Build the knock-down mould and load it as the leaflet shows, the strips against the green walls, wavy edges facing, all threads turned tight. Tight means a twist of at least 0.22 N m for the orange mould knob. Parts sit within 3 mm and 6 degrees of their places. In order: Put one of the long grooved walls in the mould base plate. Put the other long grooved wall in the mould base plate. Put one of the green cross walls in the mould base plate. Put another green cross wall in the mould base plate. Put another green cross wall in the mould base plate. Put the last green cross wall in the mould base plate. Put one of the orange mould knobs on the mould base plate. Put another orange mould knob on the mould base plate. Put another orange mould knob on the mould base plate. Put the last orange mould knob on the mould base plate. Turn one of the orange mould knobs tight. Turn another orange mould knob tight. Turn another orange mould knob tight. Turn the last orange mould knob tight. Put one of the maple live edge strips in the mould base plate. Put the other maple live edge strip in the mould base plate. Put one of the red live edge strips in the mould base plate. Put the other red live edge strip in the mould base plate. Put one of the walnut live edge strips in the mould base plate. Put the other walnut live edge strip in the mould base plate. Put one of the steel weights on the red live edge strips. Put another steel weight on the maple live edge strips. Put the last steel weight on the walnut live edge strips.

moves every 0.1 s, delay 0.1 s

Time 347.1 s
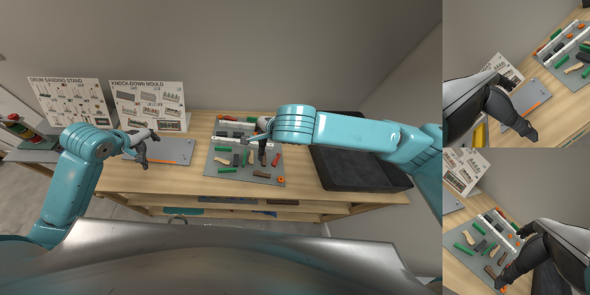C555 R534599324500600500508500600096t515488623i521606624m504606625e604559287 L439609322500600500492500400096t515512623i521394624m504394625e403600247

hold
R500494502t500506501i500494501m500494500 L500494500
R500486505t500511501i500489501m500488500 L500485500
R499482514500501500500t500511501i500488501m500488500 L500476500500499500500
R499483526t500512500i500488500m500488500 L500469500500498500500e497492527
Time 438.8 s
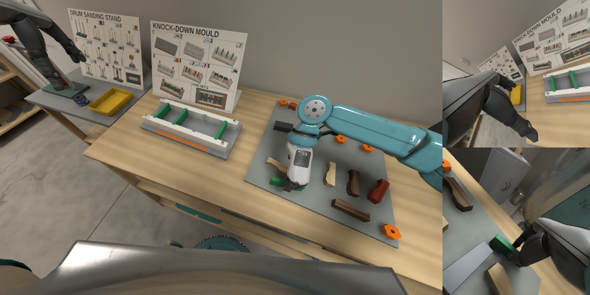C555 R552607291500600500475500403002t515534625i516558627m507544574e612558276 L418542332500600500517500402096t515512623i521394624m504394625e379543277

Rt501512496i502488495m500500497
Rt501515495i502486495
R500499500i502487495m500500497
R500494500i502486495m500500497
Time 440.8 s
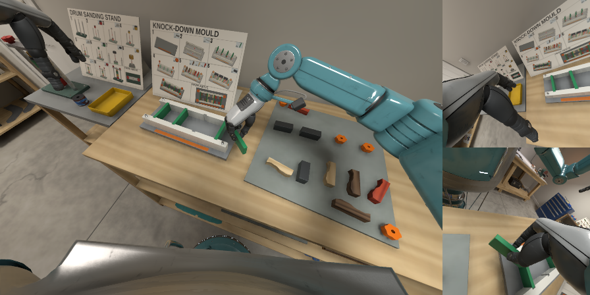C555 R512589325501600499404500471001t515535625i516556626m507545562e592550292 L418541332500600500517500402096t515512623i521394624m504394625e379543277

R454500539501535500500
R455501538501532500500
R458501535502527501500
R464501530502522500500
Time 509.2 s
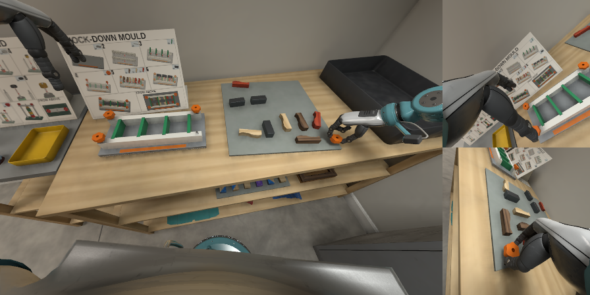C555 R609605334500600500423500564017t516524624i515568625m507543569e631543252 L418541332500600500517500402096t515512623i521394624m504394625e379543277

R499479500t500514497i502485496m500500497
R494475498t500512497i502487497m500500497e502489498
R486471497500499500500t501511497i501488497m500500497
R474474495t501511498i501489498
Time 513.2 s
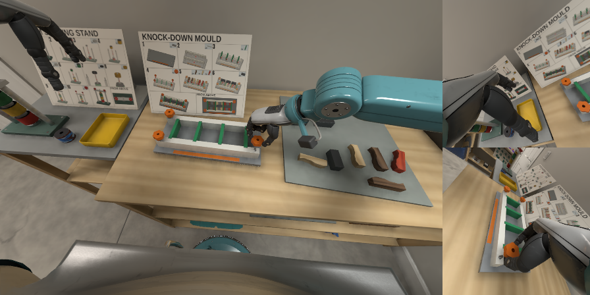C555 R530589319500600500420500560018t515523625i515568626m507545563e616535277 L418541332500600500517500402096t515512623i521394624m504394625e379543277

Ri501491497
Ri501491498
R500501499500499500500t501511498i501490498
R501502498t502515497i502486497
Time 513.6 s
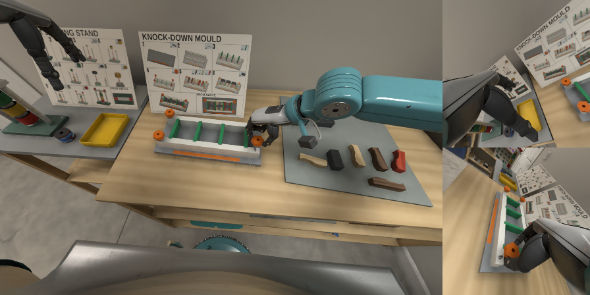C555 R530589319500600500420500560018t515523624i515568625m507545563e616535277 L418541332500600500517500402096t515512623i521394624m504394625e379543277

R501504499t501518496i502482495
R500504500t501516496i502484495
Rt501514497i502485496
Rt501513498i502487497
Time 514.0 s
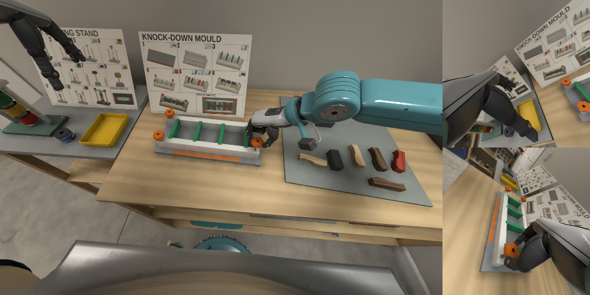C555 R530590319500600500420500559018t515523624i515567625m507545563e617536276 L418541332500600500517500402096t515512623i521394624m504394625e379543277

Rt501512497i502488497
hold
Rt501510498i502490498
hold
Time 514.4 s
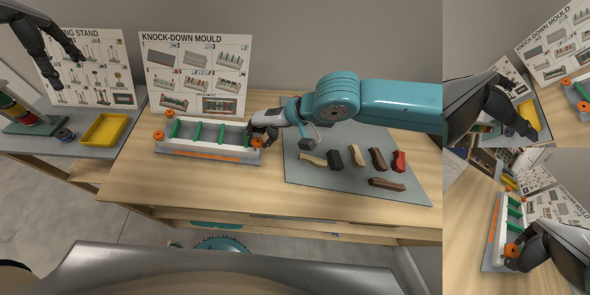C555 R530590319500600500420500560018t515523624i515568626m507545563e617536276 L418541332500600500517500402096t515512623i521394624m504394625e379543277

Rt501513498i502488497
Rt501513497
R500503500
R500508501501500499500t501512498i501488497
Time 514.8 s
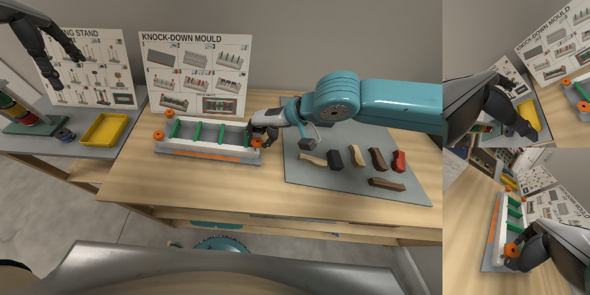C555 R530590319500600500420500559018t515523624i516568626m507545563e617536276 L418541332500600500517500402096t515512623i521394624m504394625e379543277

R501511501
R501510501
R501507500t501511498
R500505500t501510498i502490498
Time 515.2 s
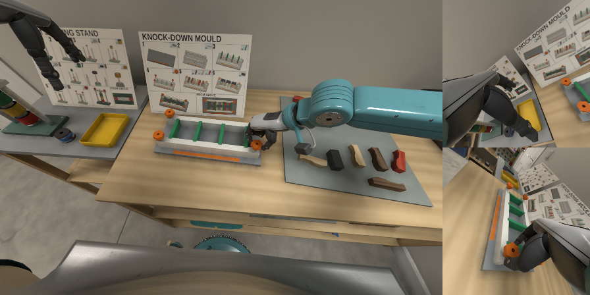C555 R530594319501600501420500560018t515523625i515568626m507545563e616538277 L418541332500600500517500402096t515512623i521394624m504394625e379543277

R500504500t501509498i501491498
R500503500t501508498i501492498
R500502500
R500502500t500509498i501491498
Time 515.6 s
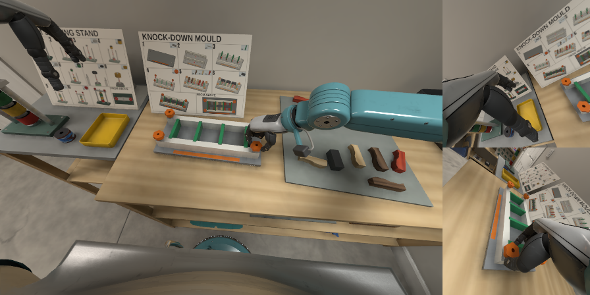C555 R530596319501600501420500559018t515523624i515568626m507545563e616539277 L418541332500600500517500402096t515512623i521394624m504394625e379543277

R500502500t501513498i502488497
Rt501516496i502484495
Rt501516496
Ri502484496
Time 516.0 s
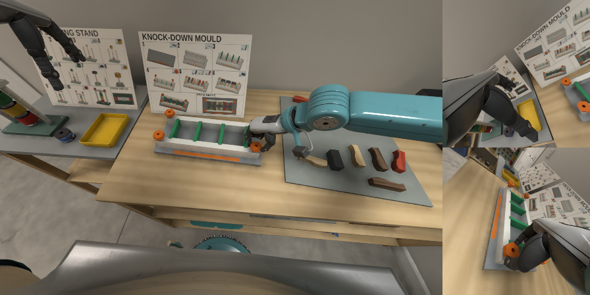C555 R530596319501600501420500560017t515523624i515568625m507545563e616539277 L418541332500600500517500402096t515512623i521394624m504394625e379543277

hold
Rt501508498i502491498
R500499500t500501500i500499500
Rt500499500i500501500
Rt500499500i500501500
R500499500t500498500i500501500
Rt500498500i500502500
R500497500t500496500i500506499m500499504
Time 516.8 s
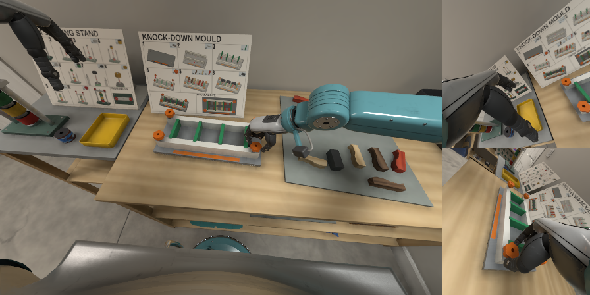C555 R530596319501600501420500560021t515521624i515570626m507545563e616539277 L418541332500600500517500402096t515512623i521394624m504394625e379543277

R500492500t500497500i500505500m500499506
R500488501i500503500m500500506
R500487504m500500506
R502490511500497500500m500500505
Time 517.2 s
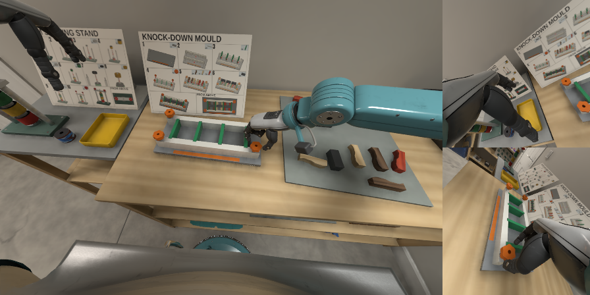C555 R530592319500600501420500560027t515518624i515576626m507544569e616538277 L418541332500600500517500402096t515512623i521394624m504394625e379543277

R503493520500490500500m500500504
R504496529500482500500
R505499535499474500500t500501500
R506500537499470500500
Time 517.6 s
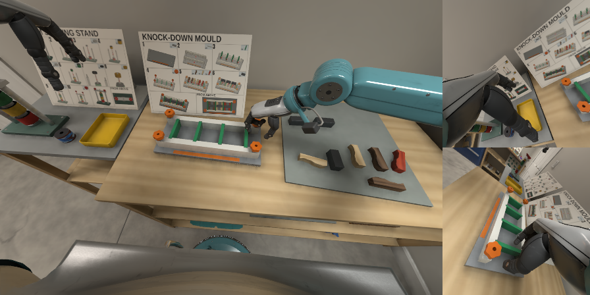C555 R532590329501600500410500543027t515518624i515576626m507544574e614536279 L418541332500600500517500402096t515512623i521394624m504394625e379543277

R505500536500470500500
R504500532501474500500
R503501526501480500500
R503501518501488500500
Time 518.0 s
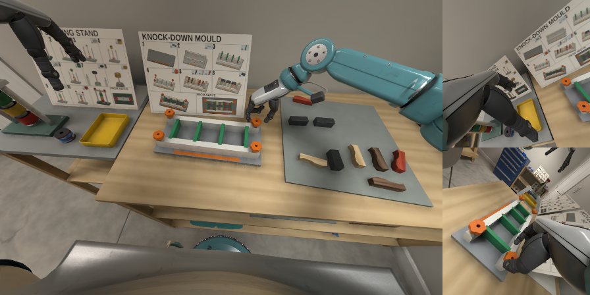C555 R534590343500600500400500504026t515518624i515576626m507544574e603541288 L418541332500600500517500402096t515512623i521394624m504394625e379543277

hold
R501500502500499499500
hold
hold
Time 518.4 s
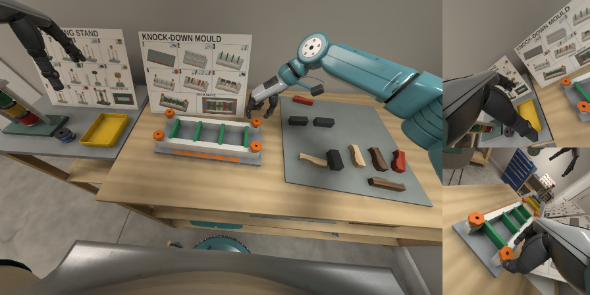C555 R534590346500600500400500497026t515518624i515576626m507544574e597542291 L418541332500600500517500402096t515512623i521394624m504394625e379543277

hold
Li498500500m500512501
Li496500500m500543488
Li495500500m501558464
Lm502543455
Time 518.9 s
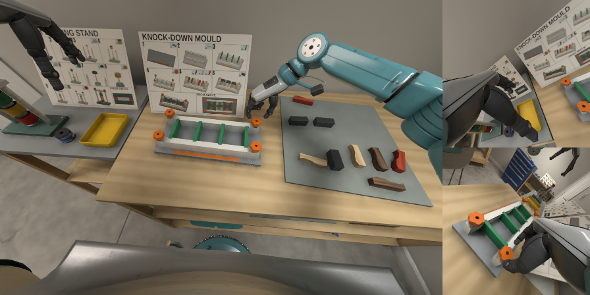C555 R534590346500600500400500497026t515518624i515576626m507544574e597542291 L418541332500600500517500402094t515512623i519394624m504412624e379543277

Li498500500m502519466
hold
Lm500502493
Lm500500495
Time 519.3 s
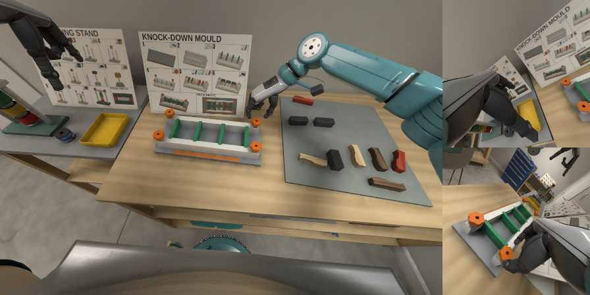C555 R534590346500600500400500497026t515518624i515576626m507544574e597542291 L418541332500600500517500402072t515512623i516395624m506456579e379543277

Lm500500497e497495496
Le493488491
Le490482486
Le491481486
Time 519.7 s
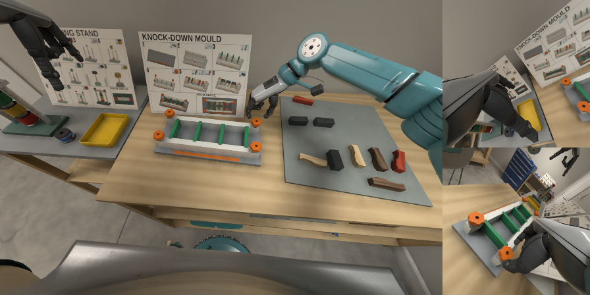C555 R534590346500600500400500497026t515518624i515576626m507544574e597542291 L418541332500600500517500402072t515512623i516394624m506456574e378540275

Le492482486
Le493484487
Le495484489
Le496485490
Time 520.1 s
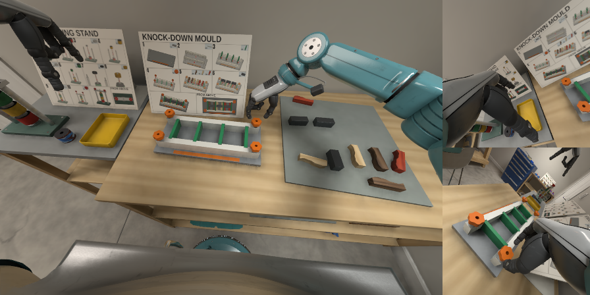C555 R534590346500600500400500497026t515518624i515576626m507544574e597542291 L418541332500600500517500402072t515512623i516394624m506456574e374533269

Le496488491
Re500500500 Le497488491
Re500502500 Le498489492
Re501497500 Le498489493
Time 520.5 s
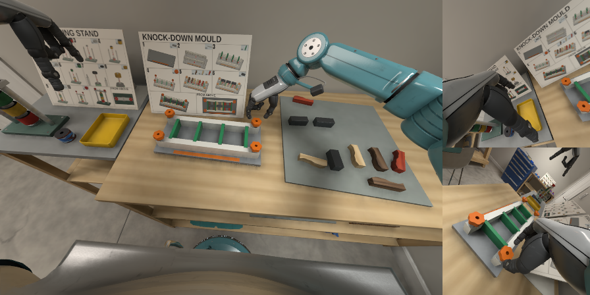C555 R534590346500600500400500497026t515518624i515576626m507544574e597542291 L417541332500600500517500402072t515512623i516394624m506456574e373527266

Le499490493
R500500500 Le499490493
Le499490493
hold
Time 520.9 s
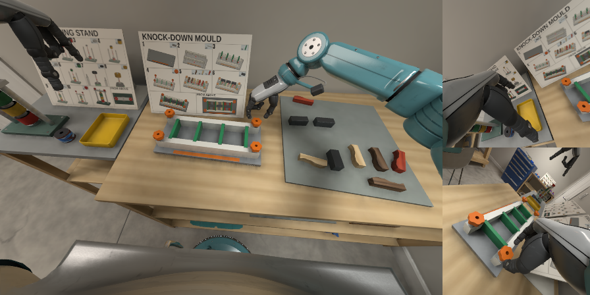C555 R534590346500600500400500497026t515518624i515576626m507544574e597541291 L418541332500600500517500402072t515512623i516394624m506456574e372523263

hold
hold
hold
L505506503500498500500t500498500i500501500
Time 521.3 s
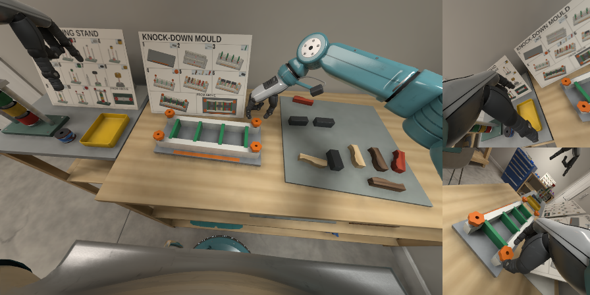C555 R534590346500600500400500497026t515518624i515576626m507544574e597541291 L418541332500600500517500402072t515512623i516394624m506456574e372521262

L510513507500495500500t500493502i500507502
L514520511500492500500t500488501i500511501
L517524514500490500500t500485501i500515501
L520529516500486500500i500512500
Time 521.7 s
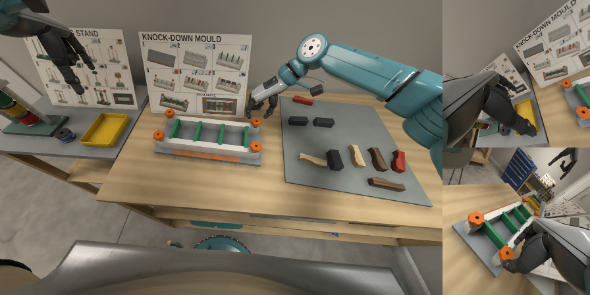C555 R534590346500600500400500497026t515518624i515576626m507544574e597541291 L422548335500600500526500403058t515503625i516404626m506456574e374521265

L523533518500483500500t500490500i500512500e519495531
L527538521500479500500t500489500i500512500e527493538
L529541523501476501500t500489500i500511500e534497544
L530542524501475501500t500491500i500505500
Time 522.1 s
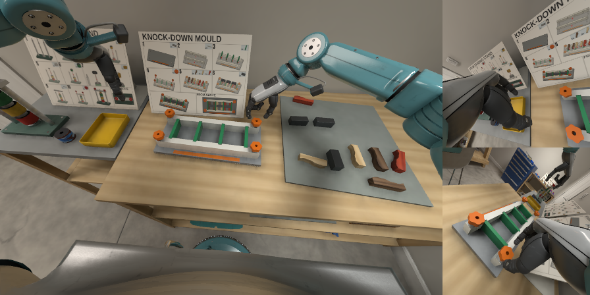C555 R534590346500600500400500497026t515518624i515576626m507544574e597541291 L432562343500600499551500414036t515489625i516420626m506456574e382519279

L529541523501476500500t500498500i500503500
L527537520501479500500t500498500
L524534518500482500500t500499499i500504499
L520529516500486500500t500491498i500510498m500500498
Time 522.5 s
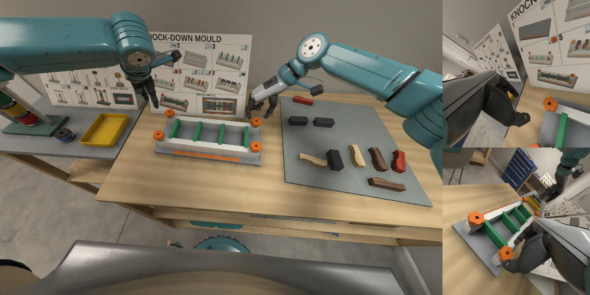C555 R534590346500600500400500497026t515518624i515576626m507544574e597541291 L444579353499600500576500435028t515483625i516425625m506456574e400523296

L517524513501489500500t500499500i500499500m500500499
L513519510501493500500m500500501
L510514507501495499500m500500501e515505507
L506508504
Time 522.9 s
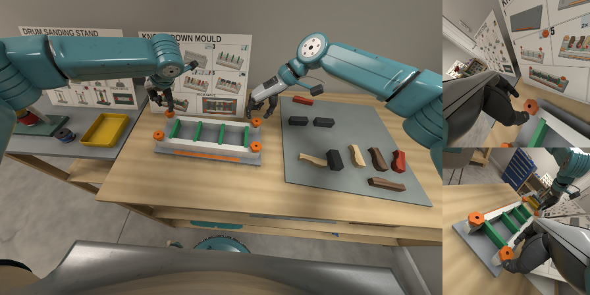C555 R534590346500600500400500497026t515518624i515576626m507544574e597541291 L451589358499600500585500447025t515481624i516426625m506457574e412529304

L502503502
hold
hold
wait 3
R499504500500488501500t500502500i500497500 L500504499499492501500t500497500i500501500
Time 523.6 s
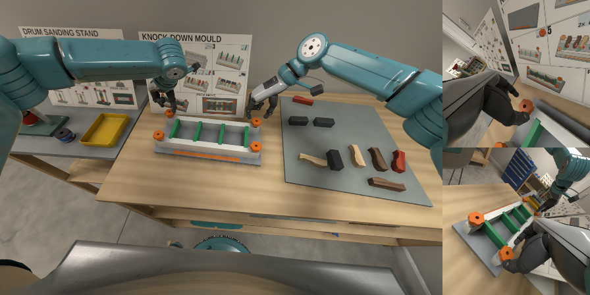C555 R534590346500600500400500497026t515518624i515576626m507544574e597541291 L452590359500600500586500448026t515482625i516425625m506457574e414529305

R499508500500476501500t500507499i501493499m500500499 L500508499499484501500t500493499i500505499m500500499
R499510501500470500500t500501500i500499500m499500501 L500510500500480500500t500499500i500501500m500500501
R499510501501470499500 L499509500500480500500m500500501
R499509500501470500500m500500501 L500509499500480500500e518501505
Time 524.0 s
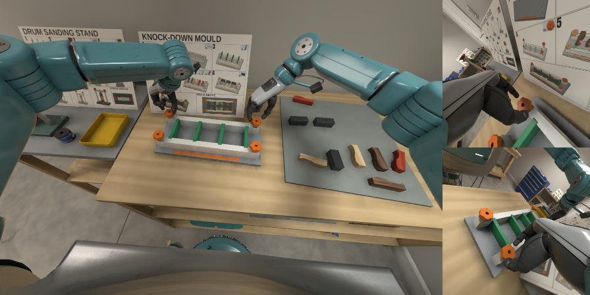C555 R534593346499600500405499469020t515522624i515571625m506544573e588543295 L452593358500600500594500465021t515477624i516428625m506457574e419531306

R500509499500472500500i500501500 L500508500500481500500e518498505
R500506499500482499500 L500504501500488500500
R499502500 L500502500
hold
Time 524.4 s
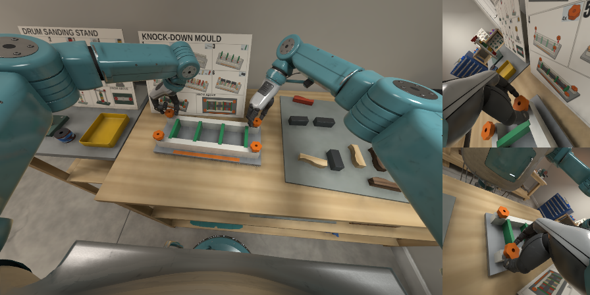C555 R534596346499600500422499437023t515520624i515574625m506544574e574544299 L452596358500600499599500490024t515480625i516426625m506457575e425532308

hold
hold
hold
Rt500505500i500495500 L499500500501501500500t500495500i499504500
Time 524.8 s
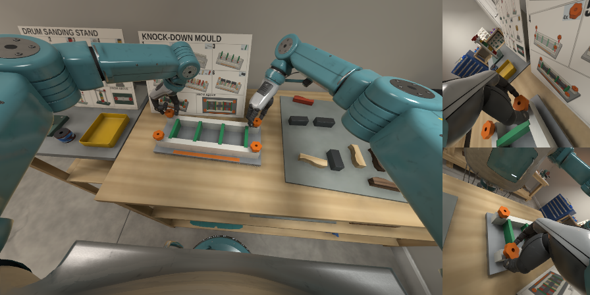C555 R534596346500600500423500436024t515520624i515574625m506544574e573543299 L452596358500600499599500490024t515480625i516426625m506457575e425532308

R501500501500501500500
Rt500505500i500495500 L499500501500501500500t500495500i500504500
R500500500500505500500t501506499i501493499 L500500501500505500500t500500499i500505500
R500501500500521500500t502520494i503478493m500500497e531501493 L499500501500521500500t501490497i501508498m500500498
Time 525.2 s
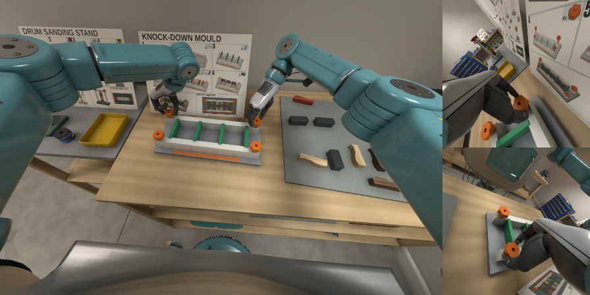C555 R534596346500600500422500438018t515524625i515571626m506544574e573543299 L452596358500600500599500488020t515478625i515430625m506457575e425532308

R500500501500538500500t503533487i505467486 L499500500500538500500t502476493i503521494m500500497
R501500500500549500500t503531488i504469487m500500497 L500500500500549500500t503463487i505531488m500500497
R501500500500554501500t503531489i504469488m500500497e556497476 L499500500500554500500t504460484i506534484m500500497e457490482
R500499499500552501500t505531489i500468487m500500497 L499499500500552500500t503461484m500500497
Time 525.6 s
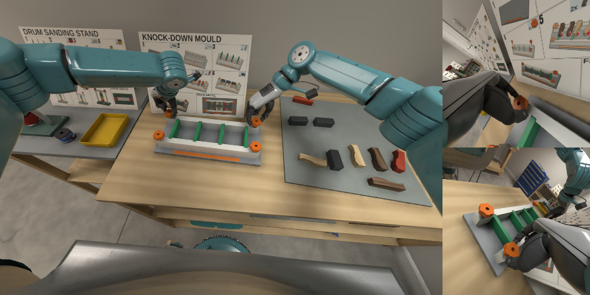C555 R534597347501600500401501489014t512526624i524568625m507544571e591545294 L452597359500600500577500436017t516476624i515433625m506456572e414530305

R500499499500547501500t511533487i496466485m500500497e532481483 L499499500500547500500t503464486i506532487m500500497
R500499500500543501500t513532488i497468486m500500497 L499500500500543500500t501467488i505529489m500500497
R500499500500539501500t512529490i499472489m500500497 L499500500500540500500t501471490i505526491m500500497e473497481
R499500500500537501500t508525492i502477492m500500497e505477496 L499500500500538500500t500475492i504522492m500500497
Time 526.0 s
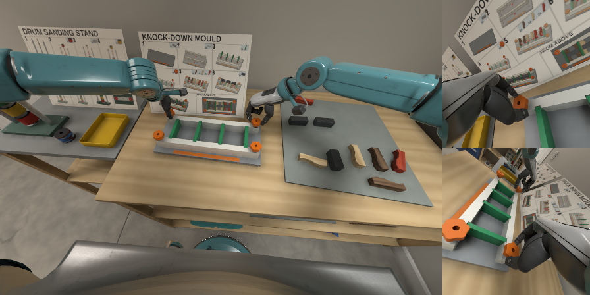C555 R534596347501600500416501554016t515525624i516568625m507544567e605538286 L452596359499600500521500402016t516475624i516432625m506456568e399528297

R499500499500536501500t504519495i503484496m500500497 L500500500500537499500t500479494i501519494m500500497
R498500499500535501500t502514497i502489498m500500497 L500500500499536499500t501481495i500518495m500500497e485498487
R498500499500535500500t501511498i502490498m500501498 L499500500499536500500m500499498
R498500500500536500500t502510498i501491498 L499500500500536500500m500499498
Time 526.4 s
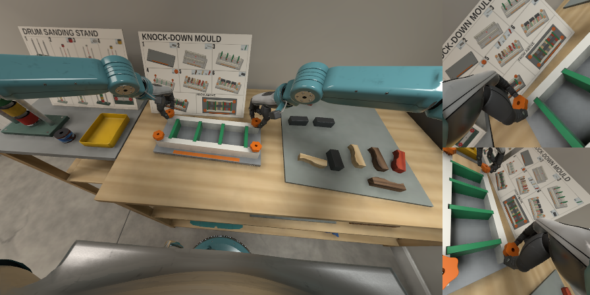C555 R535596347500600500453500589017t517524625i515569625m507544563e606531286 L452596358499600500468499405017t515475624i515431625m506456564e391527291

R498500500500536500500t502512497e483500511 L499500501500535499500m500499499
R498500500500535500500t503514497i501489497 L499500501500534499500
R498500500500534500500t503516496i502486496 L499500501500534500500e502520504
R498500501500538500500t504518495i503485496 L499500501500538500500e507531509
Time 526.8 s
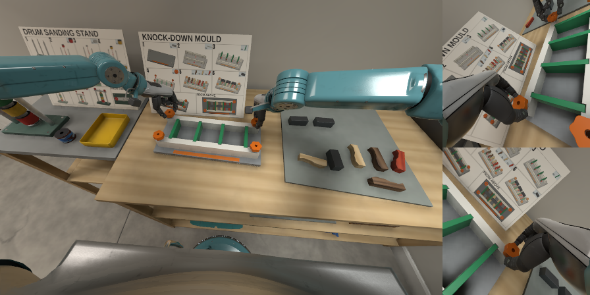C555 R535596346500600500503500600018t515524624i515568625m507545563e600531290 L452596359499600500426500433017t515475624i514431625m506455563e390529290

R498500501500544499500t504519495i503484496 L500500501499544500500e516536514
R498500501500549499500t504521494i503483495 L499500501499549499500
R498500501500553499500i502482495e455507515 L500500501499553499500
R499500501499549499500 L500500500500549499500
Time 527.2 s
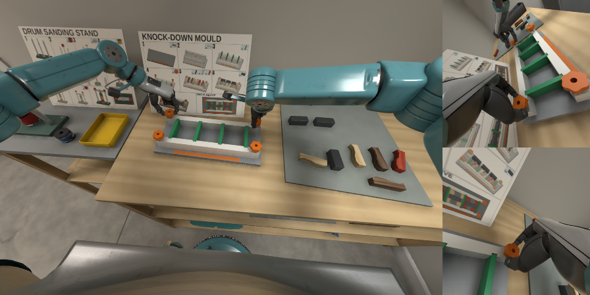C555 R535596346499600500563500578017t514524624i515568625m507545563e587533296 L452596359499600500400499492017t516474624i514430625m506455563e396541295

R499500501499529499500 L501500500500530499500t500483495
R499500501500511499500
Rt507519495i503483495
R499500501500500500500
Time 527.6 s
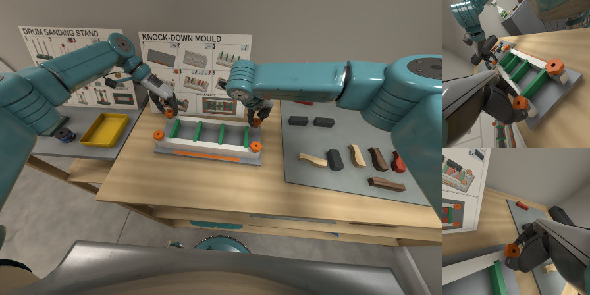C555 R534596346500600500586500551017t513524624i515568625m507545563e576535299 L452596359501600501404500528017t515475624i514431625m506455563e408543302

Rt506518495i502484495
hold
Rt504512498i502490498 Lt500488497i502512497
R498499502499497500500t501503500i501498500 L500499500499497501500t500497500i501503500
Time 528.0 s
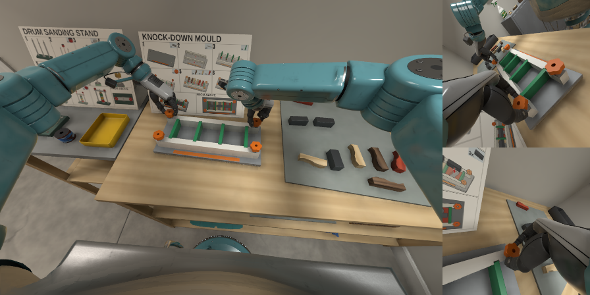C555 R535596346500600501586500551017t514524624i515568625m507545563e576535299 L452596359500600500404500528018t515475624i514431625m506455563e408543302

R498499502499489500500t500499500i500501500 L500499501499489501500t500501500i500499500
R499500501499473500500t500499500i500501500 L500500501500472501500t500501500i500498500
R500500500499459500500t501498500i500501500e533490491 L499500500501458500500t500501500i499498500e460495476
R500500499500453500500t500498500i500502500 L499500499501453500500t501502500i500498500
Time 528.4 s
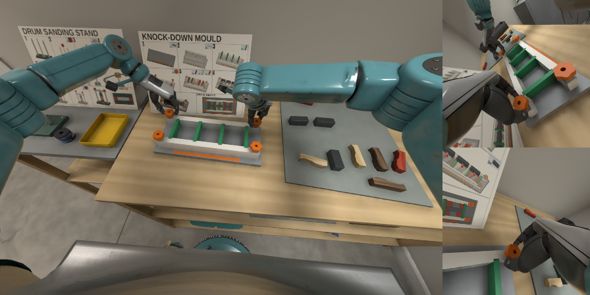C555 R534596347500600500569500572021t514522625i514570625m507545563e580534298 L452596359499600500400499500021t515477624i515429626m506455563e403543299

R500500499500453500500t500497500i500503500 L499500500500453500500t501503500i500497500e470483477
R501500500500456500500m500500501 L500501500500456499500
R501500500500460501500t500499500m500499505e529497485 L500500500501460499500i500499500m500500502
R500500499499463501500m500500506 L500500499501463499500m500501506
